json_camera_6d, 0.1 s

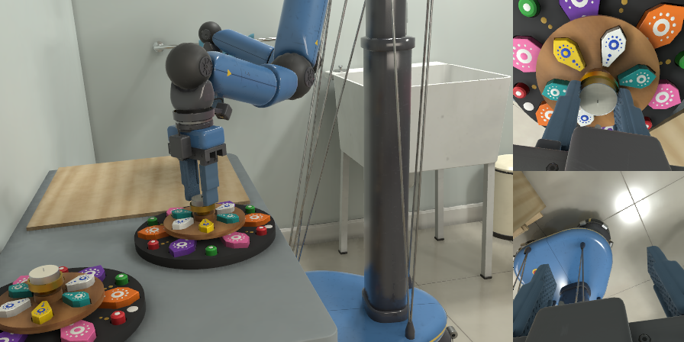R -132 -223 1848, 6 95 30, 14 -30 94, 94. L -97 42 982, 6 95 30, -74 -16 65, 36. Base. Camera 1207, -6 -95 -30
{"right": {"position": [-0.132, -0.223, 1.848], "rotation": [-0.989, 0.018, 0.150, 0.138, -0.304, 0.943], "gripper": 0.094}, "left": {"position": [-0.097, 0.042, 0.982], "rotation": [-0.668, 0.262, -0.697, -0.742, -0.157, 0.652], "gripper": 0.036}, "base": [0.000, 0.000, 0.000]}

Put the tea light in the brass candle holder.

{"right": {"position": [-0.133, -0.223, 1.848], "rotation": [-0.989, 0.018, 0.150, 0.138, -0.304, 0.943], "gripper": 0.094}, "left": {"position": [-0.097, 0.042, 0.982], "rotation": [-0.668, 0.261, -0.697, -0.742, -0.158, 0.652], "gripper": 0.070}, "base": [0.000, 0.000, 0.000]}
